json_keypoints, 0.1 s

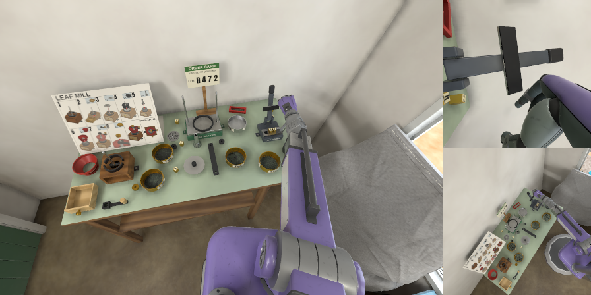R 794 -109 131, 74 -38 -55, 66 56 50, 25, tips 15 17 122, 15 78 123, 6 37 87, -9 31 78, -18 32 70. Base. Camera 27 176 842, 55 4 -83, 7 -100 0
{"arm": {"points": [704.5, -64.1, 197.3, 778.8, -122.1, 119.7, 808.4, -96.7, 142.1], "thumb": [14.7, 17.4, 121.9], "index": [15.2, 78.2, 123.3], "middle": [6.4, 36.6, 86.8], "ring": [-8.6, 31.1, 78.2], "little": [-18.2, 32.2, 70.2]}, "base": [0.0, 0.0, 0.000]}

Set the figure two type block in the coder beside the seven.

{"arm": {"points": [728.4, -67.7, 199.0, 803.0, -117.7, 116.3, 830.9, -88.5, 136.1], "thumb": [14.8, 17.5, 121.9], "index": [15.2, 78.3, 123.0], "middle": [6.3, 36.7, 87.0], "ring": [-8.6, 30.9, 77.7], "little": [-17.8, 32.1, 71.1]}, "base": [-0.1, 0.0, 0.000]}
